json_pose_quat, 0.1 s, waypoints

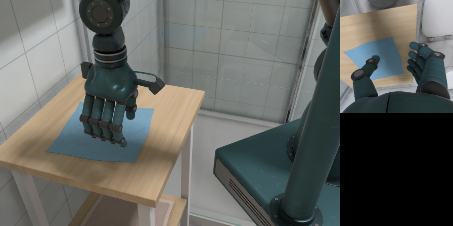R 254 381 110, -2 2 -100, -62 78 3, 70, tips 0 -51 145, 35 37 146, 12 37 146, -12 37 146, -35 37 146. Camera -292 533 543, 72 -36 -59, -45 -89 -1
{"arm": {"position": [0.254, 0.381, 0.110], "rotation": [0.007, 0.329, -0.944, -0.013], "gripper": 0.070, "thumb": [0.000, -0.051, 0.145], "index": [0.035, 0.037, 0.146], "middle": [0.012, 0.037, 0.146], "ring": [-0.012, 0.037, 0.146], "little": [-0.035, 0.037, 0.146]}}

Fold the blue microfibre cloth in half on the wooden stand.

{"arm": {"position": [0.264, 0.368, 0.086], "rotation": [0.009, 0.421, -0.907, -0.013], "gripper": 0.053, "thumb": [0.000, -0.038, 0.145], "index": [0.035, 0.033, 0.147], "middle": [0.012, 0.033, 0.147], "ring": [-0.012, 0.033, 0.147], "little": [-0.035, 0.033, 0.147]}}
